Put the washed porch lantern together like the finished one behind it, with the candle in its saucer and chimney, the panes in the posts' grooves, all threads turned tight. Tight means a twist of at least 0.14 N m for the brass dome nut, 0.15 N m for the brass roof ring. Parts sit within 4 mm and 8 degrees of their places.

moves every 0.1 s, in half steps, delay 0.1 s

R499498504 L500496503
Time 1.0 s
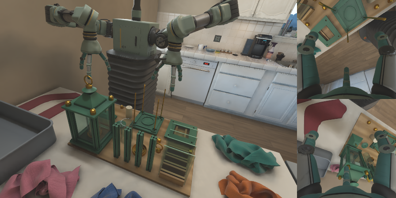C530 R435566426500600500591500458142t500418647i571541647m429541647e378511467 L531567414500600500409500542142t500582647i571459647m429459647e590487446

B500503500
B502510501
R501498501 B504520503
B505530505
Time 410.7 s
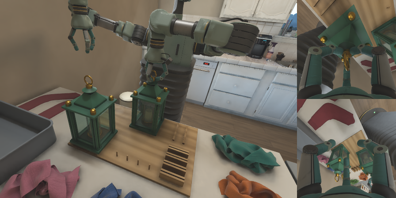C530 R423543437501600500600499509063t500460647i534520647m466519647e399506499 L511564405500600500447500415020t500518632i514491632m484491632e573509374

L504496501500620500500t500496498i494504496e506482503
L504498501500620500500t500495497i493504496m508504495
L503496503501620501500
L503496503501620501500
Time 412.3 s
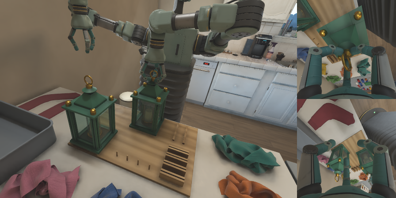C530 R423543437501600500600499509063t500460647i534520647m466519647e399506499 L511565405500600500530500595018t500518632i513491631m484493632e575495378

Li496506497m509501496
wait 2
Lt500494497i494508495m511502494
L504500501500506500500t500489493i487511489m517505488
L504500501500536500500t500486491i484513486m521507485
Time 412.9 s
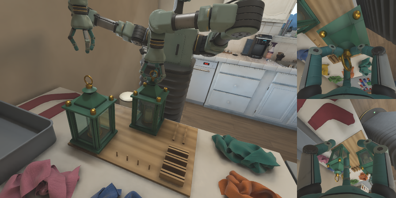C530 R423543437501600500600499509063t500460647i534520647m466519647e399506499 L511565405500600500530500595018t500518632i514491632m484493632e575495378

L504500501500564500500
L504500501500558500500i484514485
Lm521507485
Li484515485
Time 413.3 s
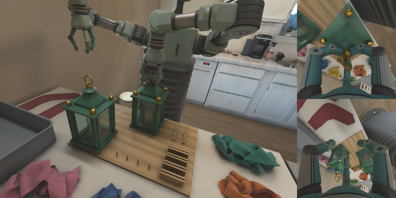C530 R423543437501600500600499509063t500460647i534520647m466519647e399506499 L511565405500600500556500583018t500517631i513490631m484493632e575494378

hold
hold
L504498501500520500500
L504498501500534500500
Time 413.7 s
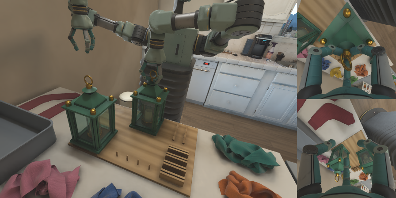C530 R423543437501600500600499509063t500460647i534520647m466519647e399506499 L511565405500600500558500581018t500517632i513490632m484494632e575494378

L504498501501532501500i485516485m522505485
hold
hold
L504498501i486518485m523502485
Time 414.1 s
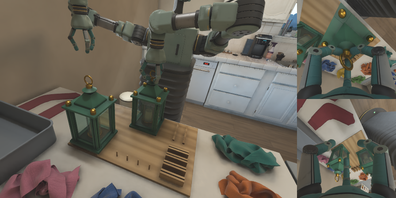C530 R423543437501600500600499509063t500460647i534520647m466519647e399506499 L511565405500600500570500572018t500517632i513489632m484495632e575494378

hold
Lt500489493i487512489m517505489
Lt500496498i496505497m507501497
Lt500501500i501500500m499500500
Lt500502500i502499500m498499500
Lt500504500i503499500m497498500
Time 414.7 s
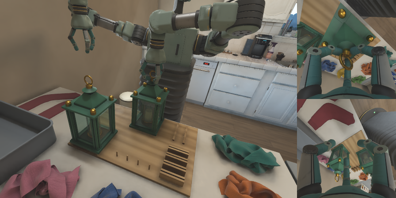C530 R423543437501600500600499509063t500460647i534520647m466519647e399506499 L511565405500600500570500571021t500519632i514488632m483495632e575494378

Lt500504500i503499500m496497500
Lt500510501i511496500m491493501
Lm493493501
Lt500506500i508498500m495494500
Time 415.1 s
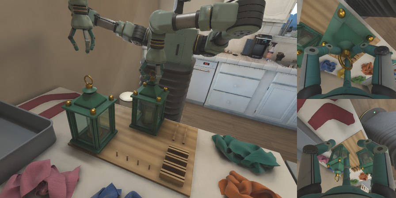C530 R423542437501600500600499509063t500460647i534520647m466519647e399506499 L511565405500600500570500571035t500526633i521486632m477491632e575494378

Lm498496500
hold
hold
L504474501
L504446501
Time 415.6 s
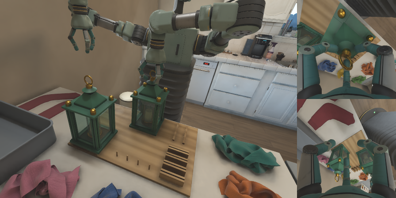C530 R423543437501600500600499509063t500460647i534520647m466519647e399506499 L511565405500600500570500571044t500530632i526485632m474486632e575494378

L504410501
L508390500
L528386493500496500500
L553398484500486500500
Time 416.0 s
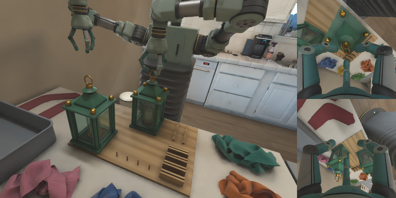C530 R423543437501600500600499509063t500460647i534520647m466519647e399506499 L511552404500600500570500571044t500530632i526485632m474485632e578486382

L584430471500464500500
L606462461500444500500
L620488458500434500500
L621498456500436500500
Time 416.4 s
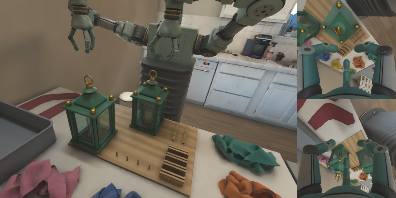C530 R423542437501600500600499509063t500460647i534520647m466519647e399506499 L526537399499600500551500586044t500530632i526485632m474485632e599480385

L621500456499438499500
L621502456500440497500
L623502458500442497500
L623502458500442500500
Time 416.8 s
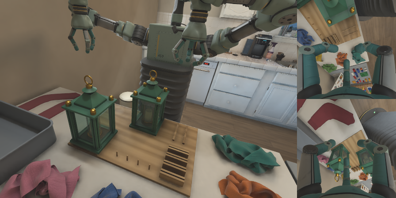C530 R423542437501600500600499509063t500460647i534520647m466519647e399506500 L548538390500600500514500599044t500530632i526485632m474485632e621484388

L621502456500442500500
L623500455500442500500
L621502456499442499500
L621502456499440499500
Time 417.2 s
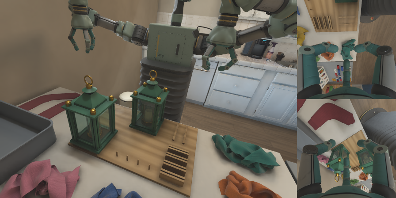C530 R423542437501600500600499509063t500460647i534520647m466519647e399506500 L567538383499600500482500598044t500530632i526485632m474485632e636489394

L616504460499436499500
L607506463501436499500
L586512471500454497500
L563518479
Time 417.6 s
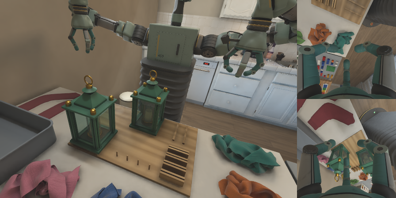C530 R423542437501600500600499509063t500460647i534520647m466519647e399506499 L590540374499600500442499582044t500530632i526485632m474485632e653498404

L534514490499494499500
L514506497
hold
hold
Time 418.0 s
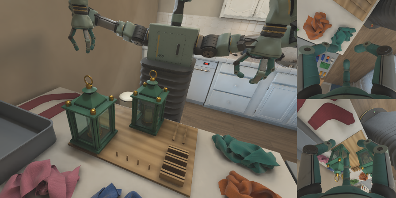C530 R423542437500600500600500509063t500460647i534520647m466519647e399506499 L597542371500600500437500578044t500530632i526485632m474485632e656501406

hold
hold
hold
L497498503
hold
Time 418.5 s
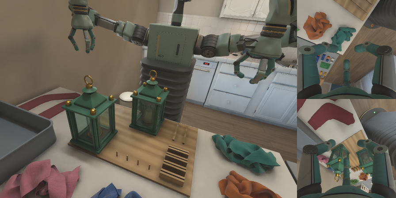C530 R423542437500600500600500509063t500460647i534520647m466519647e399506499 L597542371500600500438500578044t500530632i526485632m474485632e656500406

hold
hold
hold
hold
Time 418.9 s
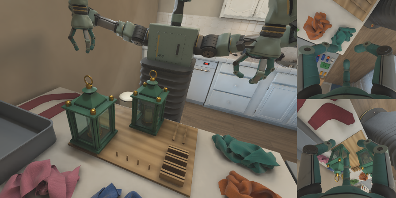C530 R423542437501600500600499509063t500460647i534520647m466519647e399506499 L596542371500600500438500578044t500530632i526485632m474485632e656500405

hold
hold
hold
hold
